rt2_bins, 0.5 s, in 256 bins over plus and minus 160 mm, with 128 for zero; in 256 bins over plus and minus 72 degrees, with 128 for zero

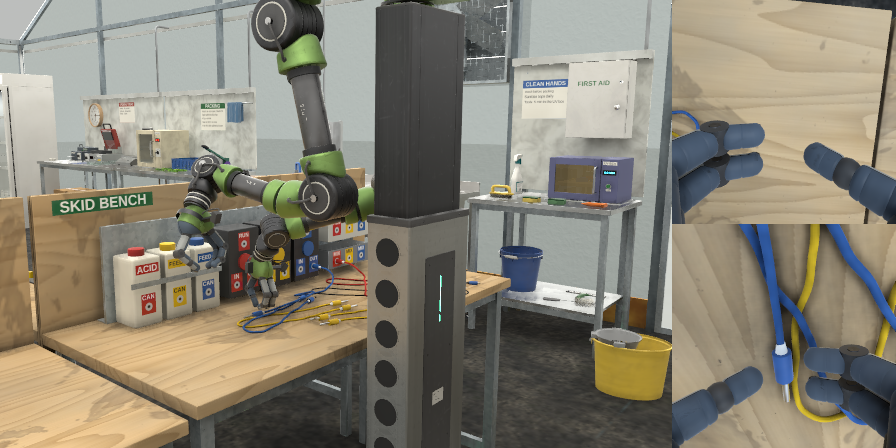R 383 50 26, -5 10 -99, -98 20 7, 28, tips 0 -23 130, 12 22 131, -12 22 131. L 260 328 204, -26 0 -97, 0 100 0, 27, tips 0 22 130, 12 -21 131, -12 -21 131. Base. Camera -932 1218 546, 65 -74 -16, -75 -66 0

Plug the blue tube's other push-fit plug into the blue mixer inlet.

0 131 127 123 128 128 128 199 128 128 128 128 128 128 128 128 128 128 128 128 128 128 128 200 128 128 128 128 128 128 128 128 128 128 128 128
